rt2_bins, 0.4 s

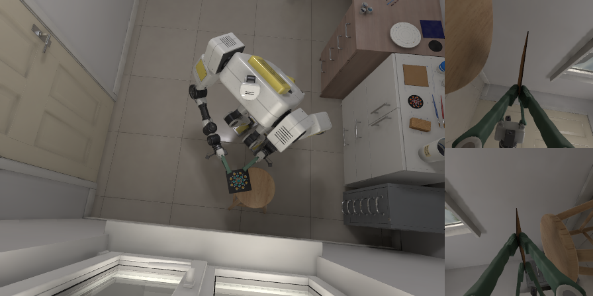R 477 200 568, 25 97 0, 0 0 -100, 2. L 383 252 567, 100 0 0, 0 1 100, 2. Camera 706 385 2235, -17 -20 -96, -77 64 1

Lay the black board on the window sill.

0 198 119 165 129 129 117 254 200 122 165 128 129 118 255
